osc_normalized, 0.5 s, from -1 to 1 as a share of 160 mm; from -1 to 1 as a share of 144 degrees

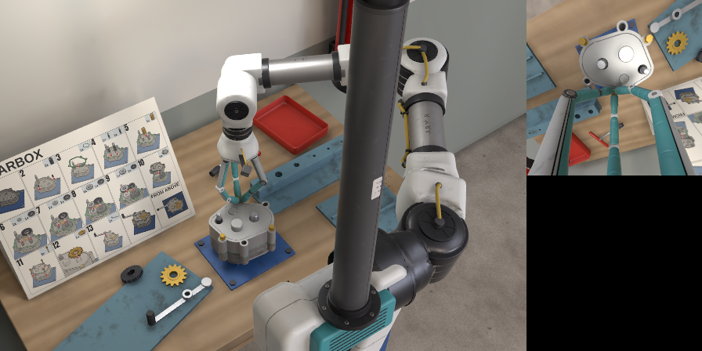R 500 -128 122, 0 0 -100, 76 65 0, 3, tips 0 -9 199, 7 3 198, -6 4 199. Base. Camera -408 406 1342, 56 -37 -74, -54 -84 1

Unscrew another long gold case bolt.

[0.002, 0.002, 0.008, 0.000, 0.000, 0.000, 1.00, 0.000, 0.000, 0.000, 0.000, 0.000, 0.000, 0.002, 0.006, -0.003, 0.000, 0.000, 0.000]
